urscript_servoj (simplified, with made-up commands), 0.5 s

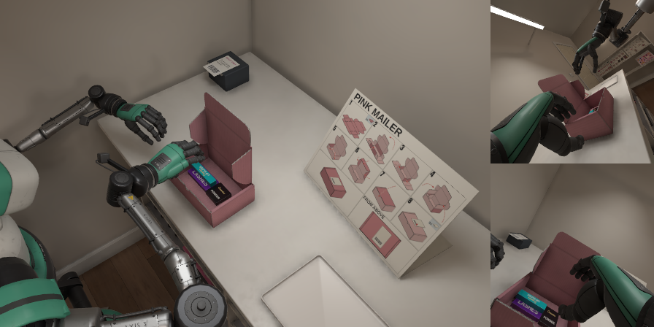R joints 90 29 -82 124 14 -83 88, 521 55 996, 53 22 -82, 83 9 55, 62, tips 15 9 125, 21 85 126, 4 85 126, -13 86 122, -27 88 109. L joints 25 49 -1 88 126 -70 -74, 532 271 905, 27 -64 -71, -29 65 -70, 42, tips 15 -19 125, 21 -75 126, 4 -76 125, -12 -76 122, -28 -78 109. Torso joints 190. Base. Camera 227 -647 1820, 38 55 -75, 81 -59 -2
right: servoj([1.5780, 0.5118, -1.4373, 2.1721, 0.2395, -1.4494, 1.5433])
right: rq_move(91)
right: set_thumb([0.015, 0.009, 0.125])
right: set_index([0.021, 0.085, 0.126])
right: set_middle([0.004, 0.085, 0.126])
right: set_ring([-0.013, 0.086, 0.122])
right: set_little([-0.027, 0.088, 0.109])
left: servoj([0.4291, 0.8619, -0.0174, 1.5332, 2.1913, -1.2251, -1.2933])
left: rq_move(144)
left: set_thumb([0.015, -0.019, 0.125])
left: set_index([0.021, -0.075, 0.126])
left: set_middle([0.004, -0.076, 0.125])
left: set_ring([-0.012, -0.076, 0.122])
left: set_little([-0.028, -0.078, 0.109])
set_torso([0.190])
set_base([0.000, 0.000, 0.0000])

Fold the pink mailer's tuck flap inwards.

right: servoj([1.6180, 0.3634, -1.4909, 1.9748, -0.0694, -1.5162, 1.6580])
right: rq_move(64)
right: set_thumb([0.015, 0.003, 0.125])
right: set_index([0.021, 0.091, 0.126])
right: set_middle([0.004, 0.091, 0.126])
right: set_ring([-0.013, 0.091, 0.122])
right: set_little([-0.027, 0.092, 0.108])
left: servoj([0.6767, 0.6773, -0.2166, 1.2701, 2.1108, -1.3105, -1.4121])
left: rq_move(134)
left: set_thumb([0.015, -0.017, 0.125])
left: set_index([0.021, -0.077, 0.126])
left: set_middle([0.004, -0.078, 0.125])
left: set_ring([-0.012, -0.078, 0.122])
left: set_little([-0.028, -0.079, 0.109])
set_torso([0.191])
